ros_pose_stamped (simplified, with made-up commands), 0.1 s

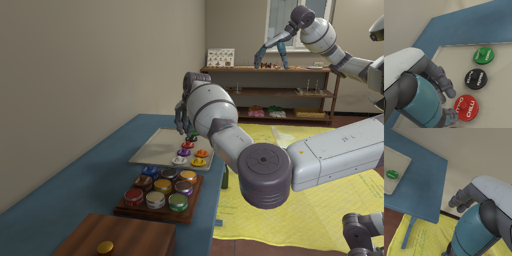R 590 -364 1117, 0 0 -100, 100 0 0, 119, tips 21 -14 152, 30 130 154, 6 130 155. L 867 72 882, 0 0 -100, -84 54 0, 19, tips 21 -38 153, 33 -78 155, 9 -78 154. Base. Camera 439 960 1265, 39 -85 -35, -91 -40 -2
right_pose: {position: {x: 0.5905, y: -0.3639, z: 1.1167}, orientation: {x: 0.707, y: 0.707, z: 0.000, w: 0.000}}
right_gripper: {position: 0.1190}
right_thumb: {thumb_x: 0.0213, thumb_y: -0.0135, thumb_z: 0.1519}
right_index: {index_x: 0.0300, index_y: 0.1296, index_z: 0.1536}
right_middle: {middle_x: 0.0057, middle_y: 0.1302, middle_z: 0.1545}
left_pose: {position: {x: 0.8671, y: 0.0717, z: 0.8819}, orientation: {x: 0.479, y: -0.878, z: -0.002, w: 0.001}}
left_gripper: {position: 0.0192}
left_thumb: {thumb_x: 0.0213, thumb_y: -0.0383, thumb_z: 0.1534}
left_index: {index_x: 0.0333, index_y: -0.0779, index_z: 0.1548}
left_middle: {middle_x: 0.0088, middle_y: -0.0780, middle_z: 0.1542}
base: {forward: 0.0000, left: 0.0000, turn_left: 0.000}

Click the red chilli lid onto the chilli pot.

right_pose: {position: {x: 0.5907, y: -0.3635, z: 1.1171}, orientation: {x: 0.707, y: 0.707, z: 0.000, w: 0.000}}
left_pose: {position: {x: 0.8675, y: 0.0577, z: 0.8645}, orientation: {x: 0.479, y: -0.878, z: 0.000, w: 0.000}}
left_gripper: {position: 0.0193}
left_thumb: {thumb_x: 0.0212, thumb_y: -0.0378, thumb_z: 0.1534}
